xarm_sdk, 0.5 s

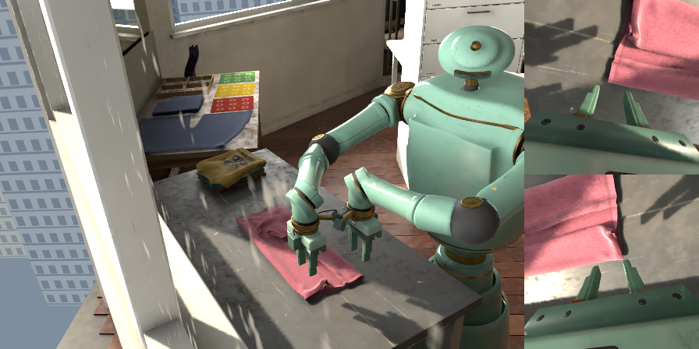R 578 -35 901, -1 -3 -100, 0 100 -3, 41. L 427 -7 899, -1 -2 -100, -1 -100 2, 43. Base. Camera 1070 768 1676, -38 -80 -47, -88 47 -8
right.set_servo_cartesian([578.0, -35.2, 900.8, -178.4, -0.4, 180.0])
right.set_gripper_position(315)
left.set_servo_cartesian([427.1, -7.0, 899.0, 178.8, 0.6, -0.4])
left.set_gripper_position(333)
base.move(0.0, 0.0, 0.0)

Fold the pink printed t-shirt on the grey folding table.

right.set_servo_cartesian([576.8, -21.1, 822.7, -176.6, 0.2, 180.0])
left.set_servo_cartesian([435.8, -16.0, 821.3, 176.6, 0.4, -0.2])
left.set_gripper_position(310)
base.move(0.0, 0.2, 0.0)
